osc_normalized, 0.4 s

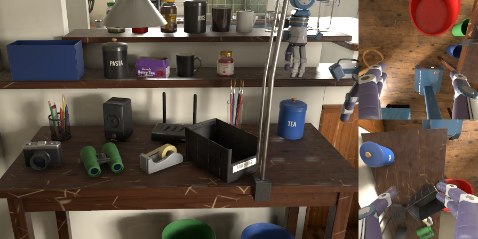R 615 -343 333, 3 1 -100, 0 100 1, 82, tips 0 -54 146, 12 45 147, -12 45 147. L 661 225 360, 0 0 -100, 0 -100 0, 126, tips 0 75 145, 12 -74 147, -12 -74 147. Camera 1039 875 642, -3 -93 -37, -100 3 0

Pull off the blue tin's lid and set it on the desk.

[-0.209, -0.464, -0.271, 0.000, 0.000, 0.000, 0.11, 0.000, 0.067, 0.000, 0.000, -0.042, 0.000, 0.000, -0.042, 0.000, -0.001, 0.000, 0.000, 0.000, 0.000, 0.000, -1.00, 0.000, 0.000, 0.000, 0.000, 0.000, 0.000, 0.000, 0.000, 0.000]
